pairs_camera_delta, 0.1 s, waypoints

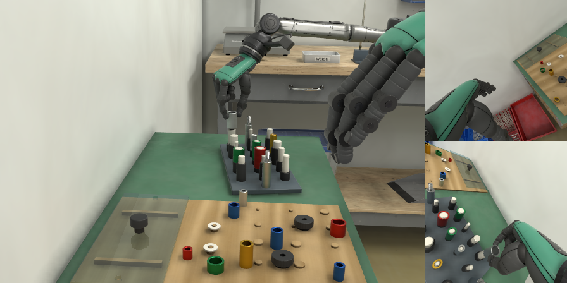R 47 -68 1177, 0 95 32, -86 16 -48, 10, tips 15 30 124, 16 64 125, 6 45 63, -10 42 56, -22 42 51. L 167 1 427, 0 95 30, 100 1 -2, 96, tips 15 12 123, 21 -106 124, 4 -106 125, -13 -107 122, -28 -104 102. Base. Camera 1227, 1 -95 -31

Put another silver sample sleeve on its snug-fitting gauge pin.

R: position x=+1 y=+10 z=+3 grip=-10 thumb thumb_x=+1 thumb_y=+13 thumb_z=-4 index index_x=+1 index_y=-13 index_z=-4 middle middle_x=+0 middle_y=+0 middle_z=+0 ring ring_x=+1 ring_y=-1 ring_z=+1 little little_x=+0 little_y=+0 little_z=+0 | L: position x=+0 y=+0 z=+0 rotation rx=+0.4 ry=-0.4 rz=+0.0 | base forward=+0 left=+0 turn_left=+0.0
